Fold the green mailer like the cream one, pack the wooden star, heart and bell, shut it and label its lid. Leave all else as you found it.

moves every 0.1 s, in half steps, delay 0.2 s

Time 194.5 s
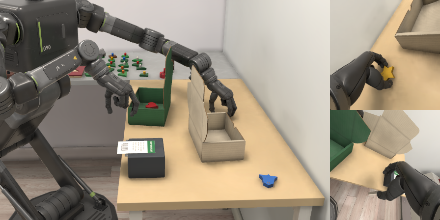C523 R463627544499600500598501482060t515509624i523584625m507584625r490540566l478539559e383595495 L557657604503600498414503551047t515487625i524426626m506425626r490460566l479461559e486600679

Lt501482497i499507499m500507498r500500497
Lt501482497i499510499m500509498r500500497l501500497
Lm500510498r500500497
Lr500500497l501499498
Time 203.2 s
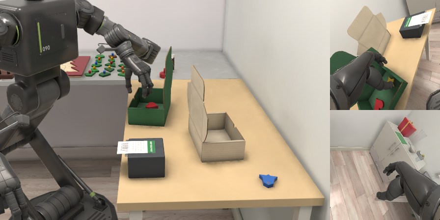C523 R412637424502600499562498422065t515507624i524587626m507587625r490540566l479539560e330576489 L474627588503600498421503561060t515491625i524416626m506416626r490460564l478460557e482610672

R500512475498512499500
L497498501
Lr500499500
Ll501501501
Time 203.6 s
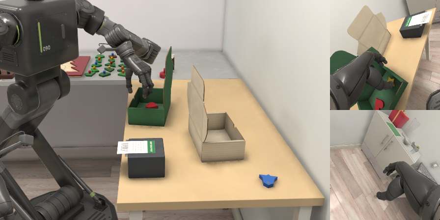C523 R411643415502600497551497414065t515507624i524587626m507587625r490540566l479539560e339581488 L475627588503600498421503561060t515491625i524416626m506416626r490460566l478460559e482610672

hold
hold
R499496502
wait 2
R499496502 B500499502
B500497508
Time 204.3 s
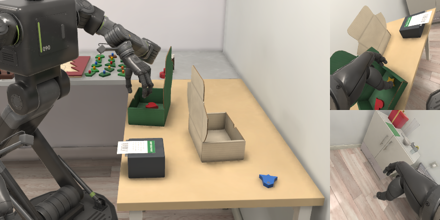C523 R411643415502600497551497414065t515507624i524587626m507587625r490540566l479539560e339581488 L474627588503600498421503561060t515491625i524416626m506416626r490460566l479461560e482610672

B500493517
B500489528
B501485537
B501482546
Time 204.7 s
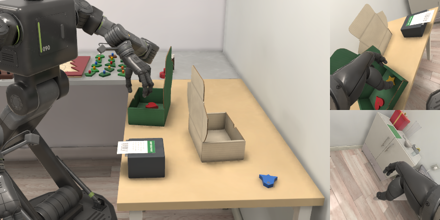C523 R419642415502600497554496416065t515507624i524587626m507587625r490540566l479539560e343581484 L474627590503600498419503558060t515491625i524416626m506416626r490460566l479461560e478610674

B501478554
B501476560
B502473566
B503471573
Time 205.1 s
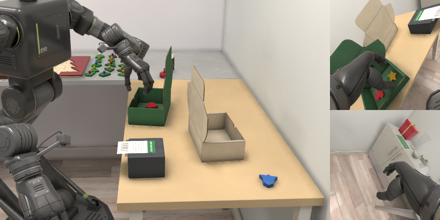C523 R441643415502600497565496424065t515507624i524587626m507587625r490540566l479539560e355581476 L474627596503600499412503547060t515491625i524416626m506416626r490460566l479461560e469610679

B503469578
B503468582
B503467583
B503466587
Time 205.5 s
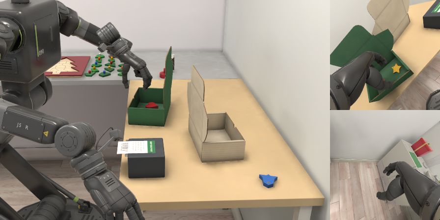C523 R478643421503600498579497439065t515507624i524587626m507587625r490540566l479539560e380581463 L471627605503600499404503527060t515491625i524416626m506416626r490460566l479461560e450610685

B503465587
B503466586
B503466584
B503468580
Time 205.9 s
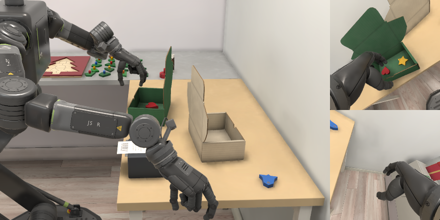C523 R517642438503600499592496460065t515507624i524587626m507587625r490540566l479539560e412581454 L466627615503600500400503503060t515491625i524416626m506416626r490460566l479461560e426610687

B503470577
B502472572
B502474566
B501476560
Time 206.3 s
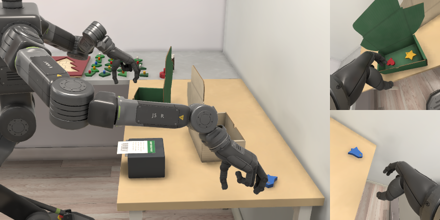C523 R550643462503600499598497482065t515507624i524587626m507587625r490540566l479539560e444581454 L460627622503600501402503480060t515491625i524416626m506416626r490460566l479461560e403610684

B501479552
B501482544
B501486535
B501490526
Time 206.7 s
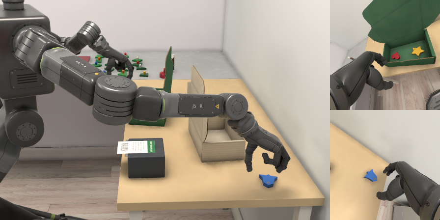C523 R571643485503600500600497500065t515507624i524587626m507587625r490540566l479539560e471581460 L453627627503600501407503463060t515491625i524416626m506416626r490460566l479461560e384610676

B500494516
hold
L497498501
hold
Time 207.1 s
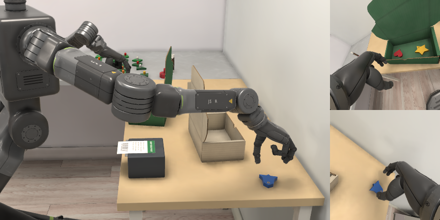C523 R576643493503600500600497505065t515507624i524587626m507587625r490540566l479539560e478581462 L451627629503600502409503458060t515491625i524416626m506416626r490460566l479461560e380610674

hold
hold
R498526493500492500500
R496552486500486500500i500499500
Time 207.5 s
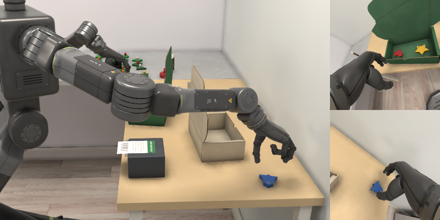C523 R576642493504600500600496505065t515507624i524587626m507587625r490540566l479539560e478581462 L451627629503600502409503458060t515491625i524416626m506416626r490460566l479461560e380610674

R495566484500484500500
R497556489500488500500
R497542495
R498530499
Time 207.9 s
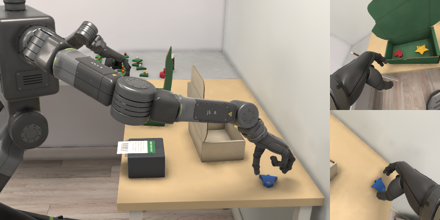C523 R575653491503600500599497514064t515507624i523586626m507587625r490540566l479539560e478585463 L451627628503600502409503458060t515491625i524416626m506416626r490460566l479461560e380610674

R497516501
R497506501
hold
Rt500503500i500498500m500497500
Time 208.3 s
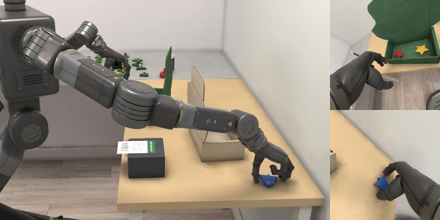C523 R576657490503600501599497515064t515507624i523586626m507587625r490540566l479539560e478587465 L451627629503600502409503458060t515491625i524416626m506416626r490460566l479461560e380610674

Rt500508500i500492500m500492500
Rt500512500i500489500m500488500
Rt500512500i500488500m500488500
Rt500511500i500495500m500495500
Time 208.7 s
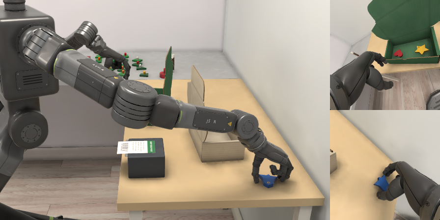C523 R575657490503600500599497515057t515509624i523581626m507581625r490540566l479539560e478587465 L451627629503600502409503458060t515491625i524416626m506416626r490460566l479461560e380610674

Rt500509500i500494500m500495500
Rt501505499i500497499m500498499r500500499l500500499
Rt501510498i499494499m500494498r500500497l500500497
Rt502517497i499492498m499492497
Ri499493499r500500497l501500497
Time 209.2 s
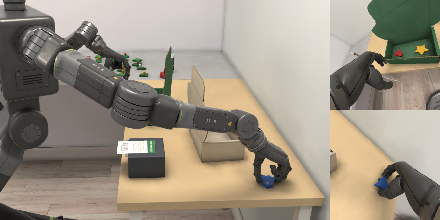C523 R575657490503600501599497515042t515515624i524573625m506573625r490540565l479539559e478587465 L451627629503600502409503458060t515491625i524416626m506416626r490460566l479461560e380610674

Rt501519497i499491498m500491498r500500497
Rr500500497l501501498
Rr500500497l500500498
Rr500500497l500500498
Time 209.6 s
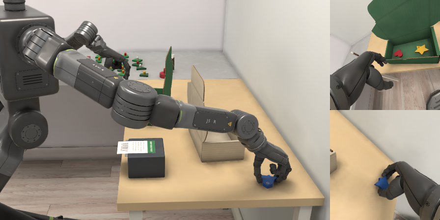C523 R575657490503600500599497515039t515517624i524571625m506571625r490540561l479540555e478587465 L451627629503600502409503458060t515491625i524416626m506416626r490460566l479461560e380610674

R497492501
R499480502t501518497r500501498l500501498
R499456502
R499430502
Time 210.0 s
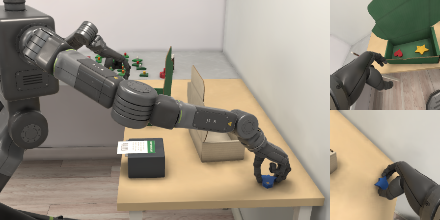C523 R575657490503600500599497515039t515517624i524571625m506571625r491540558l479540553e478586464 L451627629503600502409503458060t515491625i524416626m506416626r490460566l479461560e380610674

R497430501r499501499l500501499
R498452499
R496484501500498500500
Rr500501499
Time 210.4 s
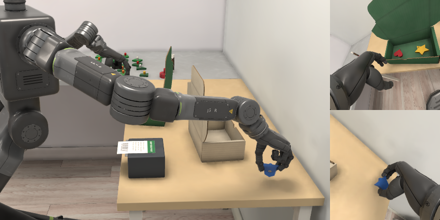C523 R575646490503600500599497515039t515517624i524571625m506571625r490541557l478541552e477582462 L451627629503600502409503458060t515491625i524416626m506416626r490460566l479461560e380610674

hold
R494494500501500503500 L499498504497498501500t500498500i500502500m500503500
R464474488502504513500 L500492513490490505500t500496500i500504500m500505500
R432452476503506524500 L503488524481480513500i500504500m500505500
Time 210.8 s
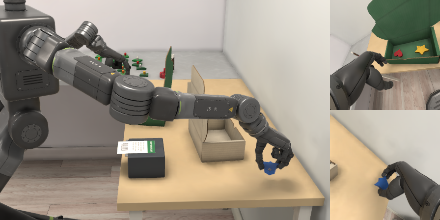C523 R575646490503600500599497516039t515517624i524571625m506571625r490542556l478542551e477582461 L451627629503600502409503458060t515491625i524416626m506416626r490460566l479461560e380610674

R407436470504508533500 L503484530474472517500t500496500i500505500m500504500e509476511
R399438476505508535500 L503484530473472519500t500496500i500504500e507456523
R394444485505508537500 L504484533474470517500t500499500i500501500e503442530
R391450492505506537500 L506486533474470517500t500494499i499503499m500504499r500500499l500500499e501442530
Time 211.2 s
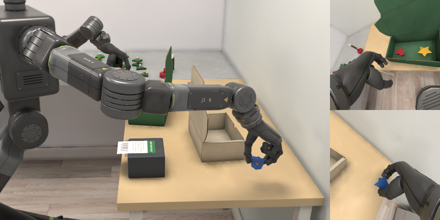C523 R563638486488599503599512512039t515517624i524571625m506571625r490542556l478542551e473577455 L452625632495599489416490447050t515486625i524421626m506422626r490460566l479461560e381609674

R390456502505504535500 L506486533474470517500t500498500i500501500m500501500r500501500l500499500e497444528
R388462510506504533500 L504486535473472519500t500497500i500503500m500502500r500501500e498458520
R386468522507504532500 L504484533471472518500t500501500i500499500m500498500r500500501e496468513
R385474530505502529500 L504486533472472516500i500499500e494470513
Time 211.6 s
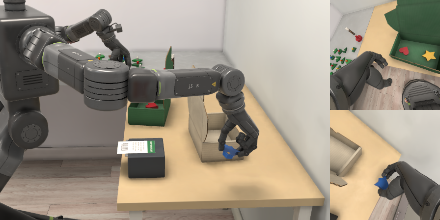C523 R542629485467594507594533509039t515517624i524571625m506571625r490542556l478542551e465568448 L453622637488595470429471435043t515482624i524424625m506424625r490460566l479461559e381598680

R386480541506502527500 L504484533474470517500i500499500l500501500e496474511
R390486549505500525500 L502488534474470517500e498482508
R393492558505500523500 L502488532473470519500e498478508
R399496566504498520500 L504488533473472519500e495476509
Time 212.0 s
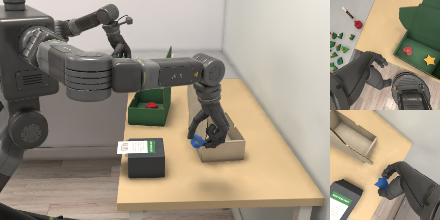C523 R520624491451586510587548508039t515517624i524571625m506571625r490542556l478542551e457562443 L454619643485586451447451431045t515483624i524423625m506423625r490460567l479461560e380592683

R402500576505498516500 L502486532473472519500
R410504583505496512500 L502488532474472517500
R416506591504496508500 L502488532474472517500e499492502
R423508595503496503500 L502490532474472517500e496482505
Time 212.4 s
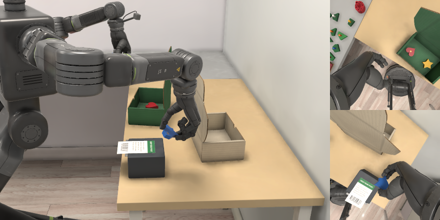C523 R499624505441579512580558511039t515517624i524571625m506571625r490542556l478542551e453558441 L454616648487572432469432433045t515483624i524423625m506423625r490460567l478461560e379588684

R430508601502496501500 L502488532474470517500e498480506
R437510606503496499500 L500488532474470517500
R446510611502494494500 L501488530473470519500
R453510613503494490500 L501488530471472518500
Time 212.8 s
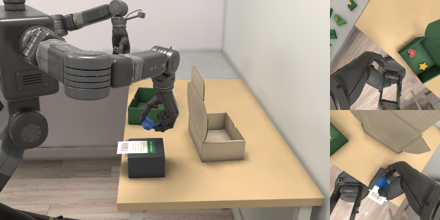C523 R487625521439579511579559514039t515517624i524571625m506571625r490542556l478542551e456561443 L455614653493560420487420441045t515483624i524423625m506423625r490460567l478461560e379586685

R463510616500494485500e584572573 L501488530471472518500e499488504
R472508619501494484500 L501490530474472517500e496482505
R479508624500494479500 L500488532474470517500
R486508622499494479500 L499488529474472517500
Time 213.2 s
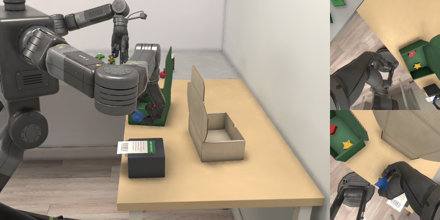C523 R479628542444583510583554517039t515517624i524571625m506571625r490542556l478542551e470573452 L456611658503544410507410457045t515483624i524423625m506423625r490460567l478461560e379585685

R492510623497494476500 L498488527474472517500
R499508621498494474500 L498488525474472517500
R503512621499494470500 L498488525473472519500
R508512620499494470500 L498486527471470518500
